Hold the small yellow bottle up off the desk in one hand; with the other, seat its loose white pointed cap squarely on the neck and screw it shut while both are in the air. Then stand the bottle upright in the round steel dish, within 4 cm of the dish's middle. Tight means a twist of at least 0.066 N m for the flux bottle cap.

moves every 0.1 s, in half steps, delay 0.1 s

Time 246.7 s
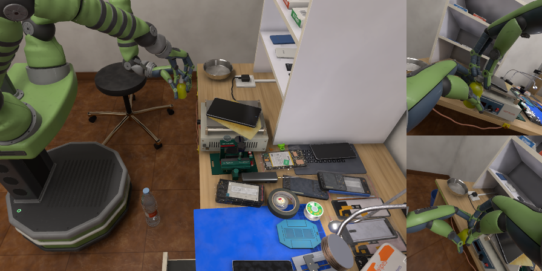C546 R481660479508600499573495568026t515521647i523561643m505561644e402559400 L481674478553545428415531457038t514485647i523432644m506431644e411572533

R501498496503442501500
R501498496503442501500
R501498496503442503500e561622409
R502498495503434503500
R504498494503420503500
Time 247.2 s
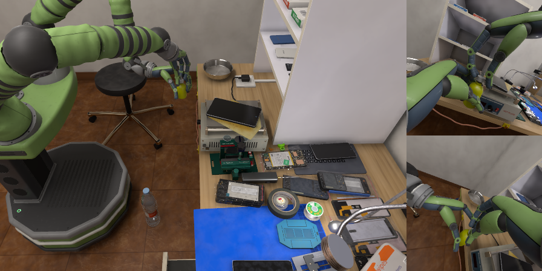C546 R481660479507600503539494592026t515521647i523561643m505561644e413576382 L481674477553545428415531457038t514485647i523432644m506431644e411572533

R505498496503410501500
R503500497503412501500
R500500500501424502500t500501500i500499501m501497500
R498500501501450502500t500505500i500496501m501494500
R499500503499476503500
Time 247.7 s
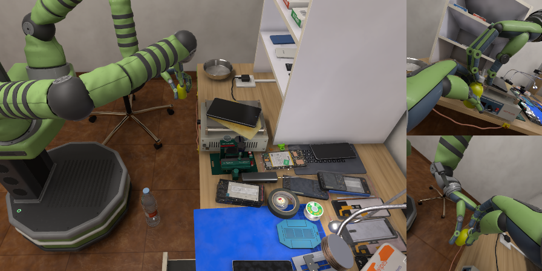C546 R482660478503600509473492596023t515522647i524560644m506559644e427606381 L481674477553545428415531457038t514485647i523432644m506431644e411572533

R498500501t500505500i500494500m500497500 Lt502483501i499515496
Rt500504499i500494499m500500499
Rt500499500i500494500
Rt500502500i499498499m500497499
Rt500509500i498494497m500494498
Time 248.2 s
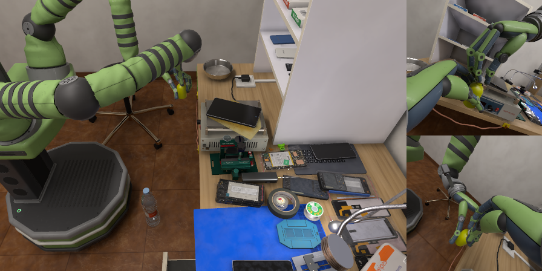C546 R482660478501600508470493595016t515525646i524554645m506558644e428607382 L481674477553545428415532457037t515484647i523432645m506431645e411572533

Rt501517500i498492496m500493498
R497498499499518498500
R496498499499542498500i498491497m499493498
R494498500500568500500m499492497e463438460
R494498502500584500500t502516499i498490496m499491496
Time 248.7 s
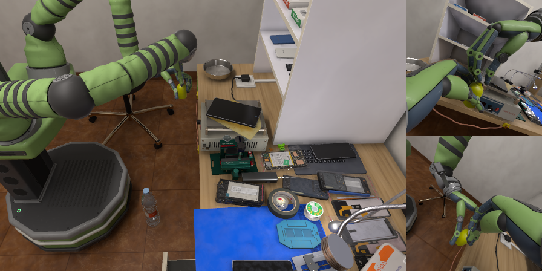C546 R482660478503600507486494599012t514528647i523554644m506557645e426604380 L481674477553545428415531457037t515484648i523432645m506431645e411572533

R494500502502590499500t502519499i498488495m500491496
R495500504501582497500t502522498i498487494m500490496
R494500502502570499500
R497500503500562500500t502521498
R496500501500558500500t502517499i498491496m500491496
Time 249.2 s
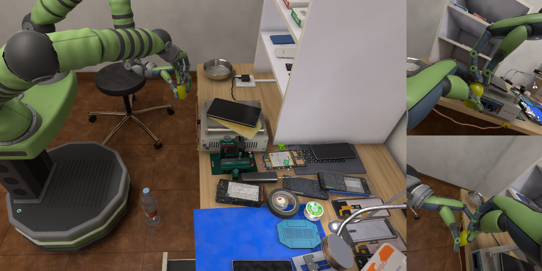C546 R481660479506600504547493588011t514528647i524552643m506557644e413578381 L481674477553545428415531457037t515484648i523432645m506431645e411572533

R496498501499556498500t502520499i497489496m500490496e446406600
R496498501499554498500t502521498i497489495e449422601
R497498503499554498500
R499500503500554500500t503521498
R498498501500554500500e462464592
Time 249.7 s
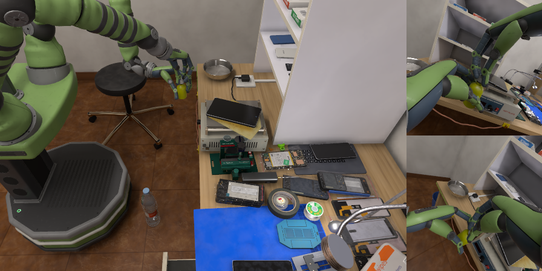C546 R481660479508600501580493559011t514528647i523553643m506557645e401558402 L481674477553545428415531457037t515484648i523432645m506431645e411572533

R498500501498562501500
R498500501497576499500
R499500504497590499500
R499500504499606498500
R501500504500618500500
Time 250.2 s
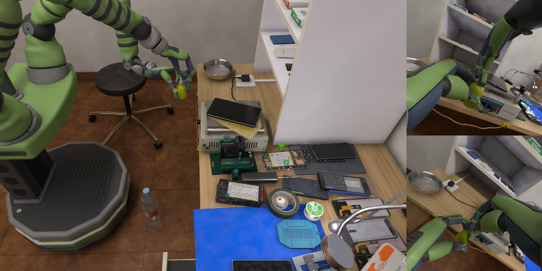C546 R481660480507600496600493497011t514528647i523553643m506557645e393552427 L481674477553545428415531457037t515484648i523432645m506431645e411572533

R501500504498628501500e528548605
R501502504498632501500
R501502502498632501500
R501502502498630501500
R499500503499610503500
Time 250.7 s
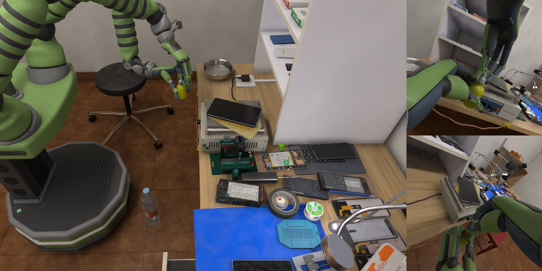C546 R482660480501600493556493418011t514528647i523553643m506557645e399562446 L481674478553545428415532457037t514484648i523432645m506431645e411572533

R498500501499586503500
R497500499499552503500
Rt502519499i498490496 L499498498t504484500m500508497
R497500499500506500500t502515499i498492497m500491496
Rt502517499i498491497
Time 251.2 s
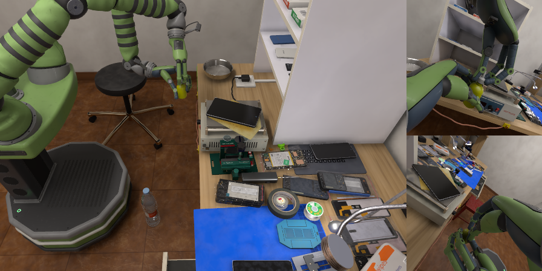C546 R482661480497600493509493401011t514528647i523553644m506557645e407577457 L481674478553545428415532457038t514485647i523433645m506431645e412572533

Rt502520498i498489495m500490495
Rt502518499i498490496m500491496
Rt501507500i499496498m500496498
Rt500499500i500501500m500501500
Rt500499500i500501500
Rt500498500i500502500m500502500
Rt500498500i499502500m500502500
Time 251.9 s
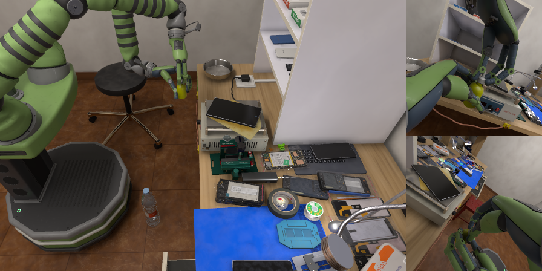C546 R482661481497600493508493401015t515526647i524555644m506558645e407577457 L481674478553545428415532457038t515485647i523433645m506432644e412572533

Rt500495501i499505500m500504500
Rt500495500i499506499m500503499
Rt500495500i500506500m500501499
Rt500499499i500502500
hold
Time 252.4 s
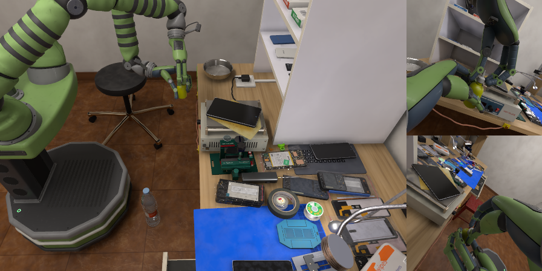C546 R482661480497600493509493401027t515520647i523562644m506562644e407577457 L481674478553545428415532457038t516485647i523432645m506432645e412572533

R497498499500484500500t500501500i500498500
R496498499500460500500i500499500e484468480
R493496498500428500500
R493496498500402500500
R493496498500386500500
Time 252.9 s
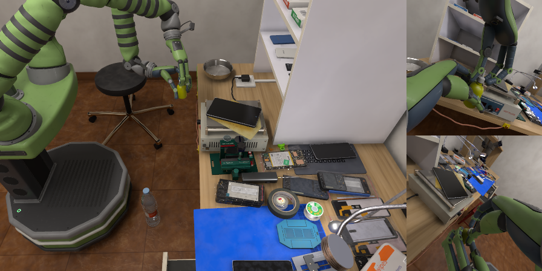C546 R482661480499600492538493408025t515521647i523561644m506562644e404572453 L481674478553545428415531457038t516485647i523432645m506432645e411572533

R493498498502380499500
R492498496502380499500e468434403
R494498494502380499500
R494498494502380499500
R494498494502382499500
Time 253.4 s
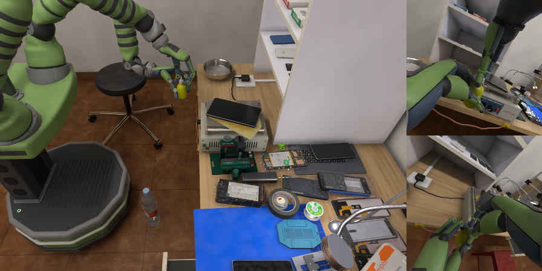C546 R481661480506600494597493477025t515521647i523561644m506562644e395555435 L481674478553545428415531457038t516485647i523432645m506432645e412572533

R496496495502398499500
R498496494502420499500
R501498496503434501500
R501500496503440501500
R501500496503444501500
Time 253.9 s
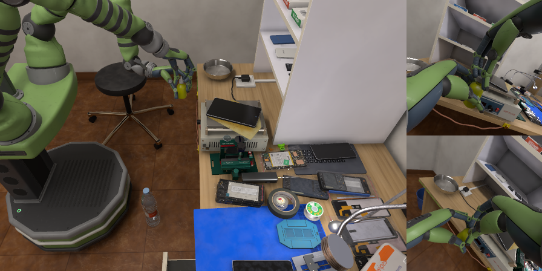C546 R481661479508600499586494551025t515521647i523561644m506562644e397554411 L481674478553545428415531457038t516485647i523432645m506432645e412572533

R501498496502446499500
R501498496503448501500
R502496495503448501500
R501498497501446502500
R501498497501438502500
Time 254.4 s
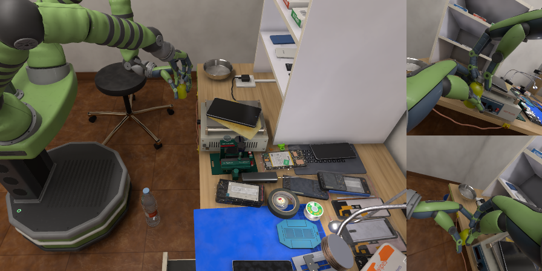C546 R481661479508600502560493580025t515521647i523561644m506562644e406565392 L481674478553545428415531457038t516485647i523432645m506432645e411572533

R501498497501428502500
R504498494503420501500
R505498496503410501500e568654476 L498498501
R503498497501402502500
R502500499501408502500
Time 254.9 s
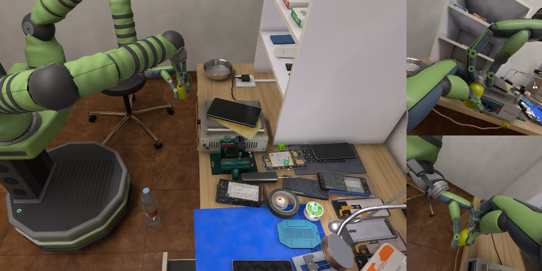C546 R482660479505600507503493600025t515521647i523561644m506561644e421594376 L481674477553545428415531457038t516485647i523432645m506432645e411572533

R500500500501424502500t500502500i500498500m500498500
R498500501501454502500t500505500i500495500m500495500
R498500501498478501500m500495500
Rt500505500i500495500m500495500
Rt500504500i500495500m500500499
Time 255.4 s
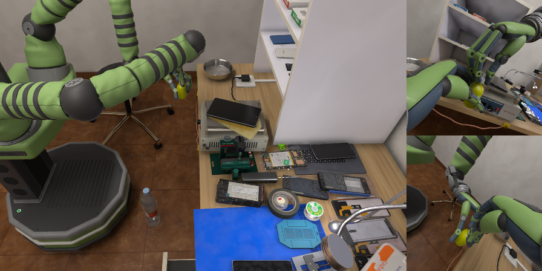C546 R482661478501600509460492591017t515525647i523556644m506558644e429610384 L481674477553545428415531457038t516485647i523432645m506432644e411572533

Rt500499500i500495500m500500499
Rt500502500i500499499m500498499 Lt501483501i497515495m501507498
Rt500509500i499496498m500495499
R498498501500504500500t501514500i499495497m500494499
R496498501500522500500t501512500i499494497m500495498
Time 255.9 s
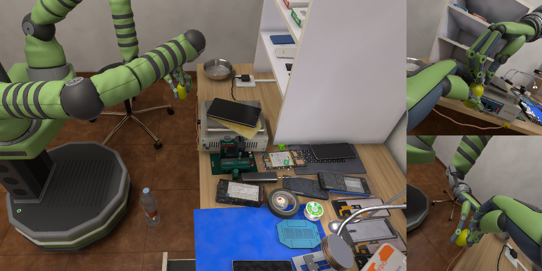C546 R482661478501600508460493591014t515526647i523554644m506557644e429610385 L481674478553545428415531457036t515483648i522432645m507431645e411572533

R496498499500546500500i499493497m500493497
R494498500500572500500e464446447
R494498500500590500500t501513499i498493497
R494500502502596499500t501515499i498492497m500492497
R494500502501588497500t501517499i498491497
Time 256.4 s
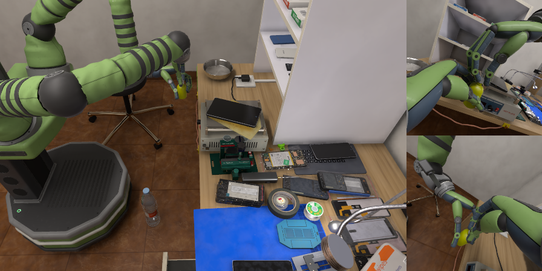C546 R482661479505600506514494599012t515528647i523553643m506557644e420594376 L481674477553545428415531457036t515483648i522432645m507431645e411572533

R495500504499578498500
R495500504500574500500t502516499
R496500501500568500500m500491496
R496498499502560499500e443400596
R496498499499554498500e450420598
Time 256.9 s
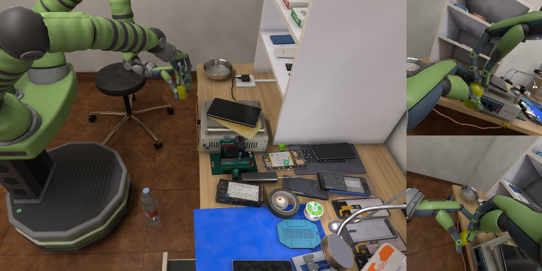C546 R481661479507600503566493575012t515528646i523553643m506557644e406565392 L481674477553545428415531457036t515483648i522432645m507431645e411572533

R496500501499554498500
R497498503499554498500
R497498503500560500500e461460599
R499498503498566501500
R499500503497572499500
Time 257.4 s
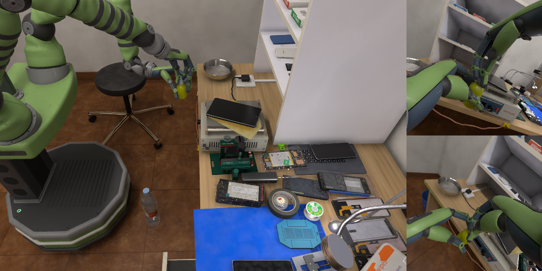C546 R481661479507600500592493538012t515528646i523553644m506557644e396553414 L481674477553545428415532457036t515483648i522432645m507431645e412572533

R499500503497582499500
R499500504497600499500
R501500504498618501500
R499500504498628501500
R499500503496632501500
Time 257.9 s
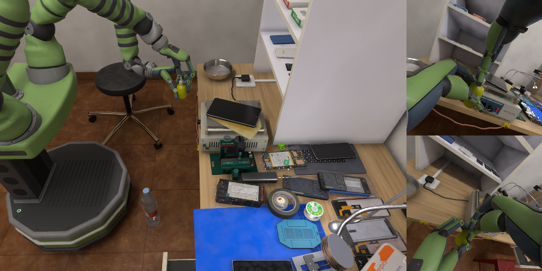C546 R482661480505600495595494469012t515528646i523553644m506557644e395554430 L481674478553545428415532457036t515483648i522432645m507431645e412572533

R498500501496630501500
R498502501496622501500
R496500501498604501500t502514500i498492497e548584564
R496500499498582501500t502510500i498495498m500492497
R495500498498556501500t503512500i498495498 Lt503484500i499513496m499508498
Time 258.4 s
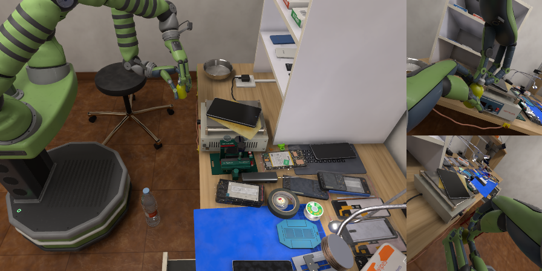C546 R482661480498600493524493403011t514528647i523552643m507558645e405573453 L481674478553545428415532457037t513484648i522433645m507431645e412572533

R495500498499534503500t503514499i499494497m499491496
R496500499499516503500t503516499i499493497m499490495
Lt506483500m499508497
hold
hold
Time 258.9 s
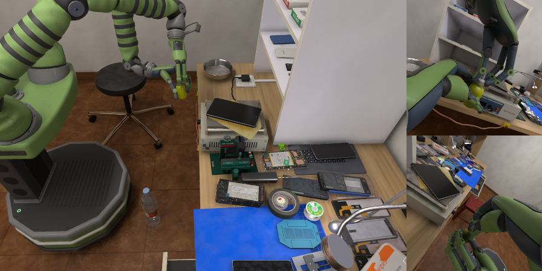C546 R482661480497600492508493401011t514529646i523551643m507558645e408578455 L481674478553544428415532457037t512485647i523433645m507432645e412572533

R497498499500500500500
Lt507482500
hold
hold
hold
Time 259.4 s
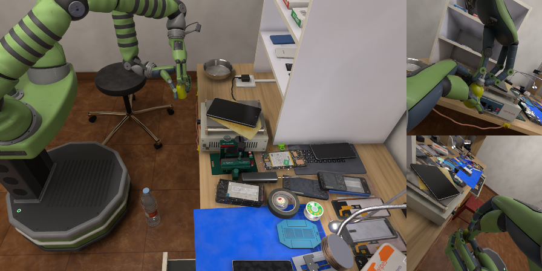C546 R482661481497600492507493401011t514529646i523551643m507558645e408578456 L481674478553544428415532457038t514486647i523433645m507432645e412572533

Rt502508500i499497499m500494498
Rt499500500i500501500m500499500
Rt500499500m500501500
Rt500498500i500502500m500501500
Rt500498500m500502499
Rt500497500i500502499m500502499
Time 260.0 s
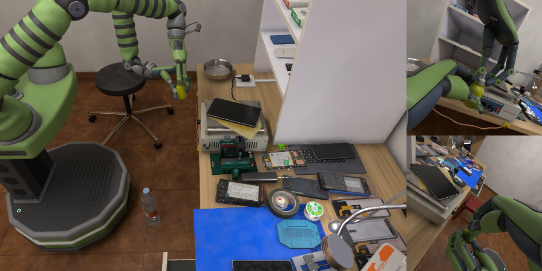C546 R482661481497600492507493401016t514526646i524554643m507560645e408578456 L481674478553544428415532457039t515486647i523433645m507432645e412572533

Rt500494500i500507500m500504499 Lt506481501m499507497
Ri499508500m499502499
Rt501496500i499507501m499499500
Rt501499500i499502501 Lt501484500i499515495
R499492498m500498500
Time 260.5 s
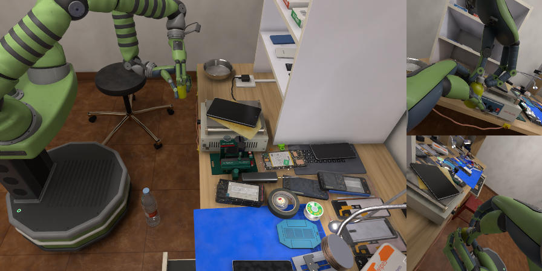C546 R482661481496600492508493401027t515521647i523563644m506562644e408578455 L481674478553545428415532457037t519483648i522432645m506432645e412572533

R497482497i500498500
R497464497500498500500 Lt499484500
R497448497
R495438493499490498500t500494500i500505500m500506500 L502498506
R490438484496478495500t500488500i500511500m500511500 L509496518
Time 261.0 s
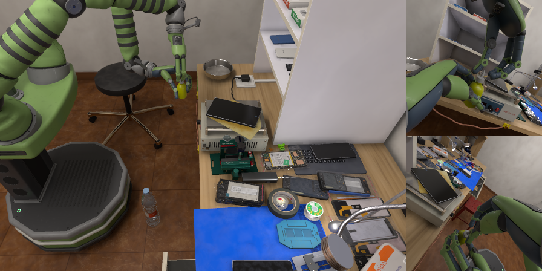C546 R482654480497600492509493401025t515521647i523561644m506561644e407576455 L481674478553545428415531457037t517484648i523432645m506432645e412572533

R486446471493466492500t500484499i500516500m500516500 L524494545500498500500
R480456456490460491500t500488499m500512500 L539492575500494500500
R477466447490460489500t500493499 L555490602500492500500
R475474441490460489500 L558490611501492502500t500485500
R474480439490460489500 L561490612501494502500
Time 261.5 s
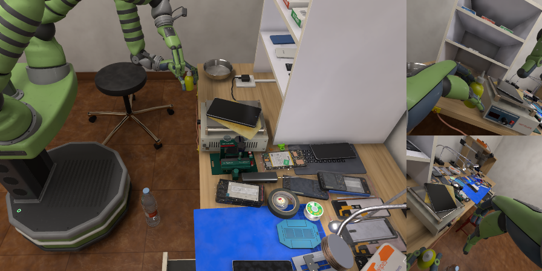C546 R479644471506599487535485407059t515504646i523578644m506578644e397561447 L490673493555545430417531454037t517484648i523432645m506431645e411571540

R474484437490458491500 L560492610501494502500e496506548
R474486437488458491500 L560494610500492500500e498512543
R474488437490460491500 L559496608500492500500e501516540
R473492435490460491500 L558500611500492500500e505522543
R473492435490460491500 L558506611500492500500e508528542
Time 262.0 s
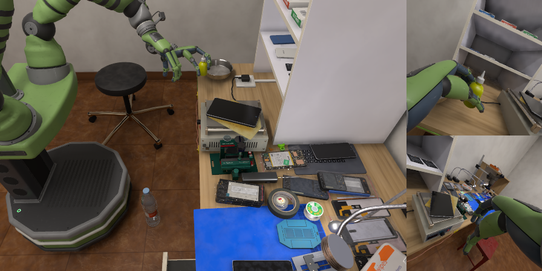C546 R474641457519597483561474425060t515503646i523578644m506578644e384547432 L504672519558545433419530450037t516484647i523432645m506431645e409573552

R473494435490460491500 L557514607501492502500e514536540
R473496435490460491500 L555524602501492502500e519544536
R472496433490460491500 L548532589e521550531
R472498433490460491500 L539542575500494500500t500484500m501508498e526556525
R474498437492462490500 L531548557500494500500e526558519
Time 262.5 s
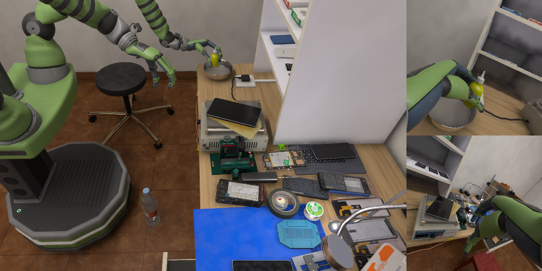C546 R469640442532593483580464451060t515503646i523578644m506578644e372540415 L517678542561546435421529446037t516484647i523432645m506431645e412581561

R478500449493468492500 L521552541500494500500e526554512
R482500462494476496500 L511552526
R489498474497484497500 L505544513500496500500
R492498484 L502534506
R495498491499496498500 L500522500
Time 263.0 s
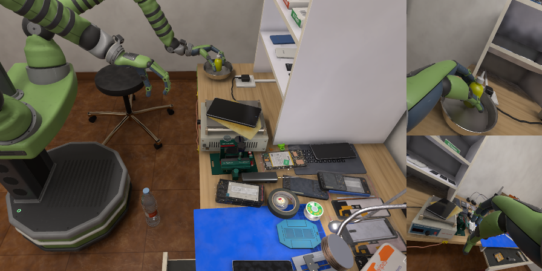C546 R465640433540591487586458471060t515503646i523578644m506578644e364538401 L521690550563546437423529443037t514484647i523432645m507431645e418593565

L498510501
hold
L497500499
hold
hold
